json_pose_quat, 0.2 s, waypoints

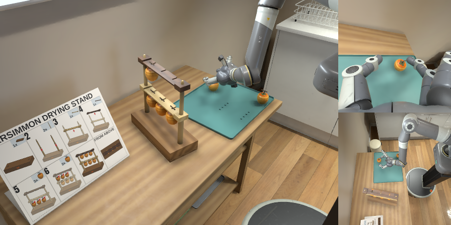R 682 -15 940, 87 -22 -44, -10 -96 27, 65, tips 0 -45 175, 30 124 157, 0 43 178, -30 123 159. Camera -125 995 1622, 61 -54 -58, -66 -75 1
{"arm": {"position": [0.682, -0.015, 0.940], "rotation": [0.146, 0.848, 0.026, 0.509], "gripper": 0.065, "thumb": [0.000, -0.045, 0.175], "index": [0.030, 0.124, 0.157], "middle": [0.000, 0.043, 0.178], "ring": [-0.030, 0.123, 0.159]}}

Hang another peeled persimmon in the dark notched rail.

{"arm": {"position": [0.674, -0.049, 0.919], "rotation": [0.182, 0.844, -0.024, 0.505], "gripper": 0.066, "middle": [0.000, 0.044, 0.178], "ring": [-0.030, 0.126, 0.157]}}
